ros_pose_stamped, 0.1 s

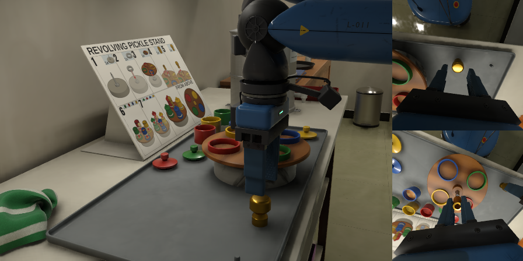R 466 0 173, 0 0 -100, -50 87 0, 19. L 400 190 82, 0 0 -100, 8 100 0, 47. Base. Camera 272 687 324, 41 -86 -30, -91 -42 -3
right_pose: {position: {x: 0.4656, y: 0.0002, z: 0.1726}, orientation: {x: 0.258, y: -0.966, z: 0.000, w: 0.002}}
right_gripper: {position: 0.0193}
left_pose: {position: {x: 0.3997, y: 0.1897, z: 0.0824}, orientation: {x: -0.041, y: -0.999, z: 0.000, w: 0.002}}
left_gripper: {position: 0.0472}
base: {forward: 0.0000, left: 0.0000, turn_left: 0.000}

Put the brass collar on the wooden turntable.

right_pose: {position: {x: 0.4652, y: 0.0001, z: 0.1701}, orientation: {x: 0.258, y: -0.966, z: 0.000, w: 0.002}}
right_gripper: {position: 0.0101}
left_pose: {position: {x: 0.3998, y: 0.1898, z: 0.0788}, orientation: {x: -0.041, y: -0.999, z: 0.000, w: 0.002}}
base: {forward: 0.0002, left: 0.0000, turn_left: 0.000}
